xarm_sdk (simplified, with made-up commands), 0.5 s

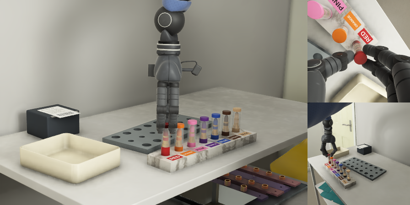R 649 150 109, -4 8 -100, -50 86 9, 13, tips 0 -19 176, 15 16 177, -15 17 178. Camera 67 1276 472, 47 -85 -24, -87 -49 2
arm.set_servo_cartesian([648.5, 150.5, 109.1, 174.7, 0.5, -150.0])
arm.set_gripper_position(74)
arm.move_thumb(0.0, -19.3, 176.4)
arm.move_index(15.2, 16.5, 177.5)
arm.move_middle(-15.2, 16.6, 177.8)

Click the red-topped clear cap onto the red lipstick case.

arm.set_servo_cartesian([648.5, 150.7, 95.9, 174.6, 0.5, -150.0])
arm.set_gripper_position(103)
arm.move_thumb(0.0, -22.5, 176.7)
arm.move_index(15.2, 19.5, 177.8)
arm.move_middle(-15.2, 19.8, 178.2)
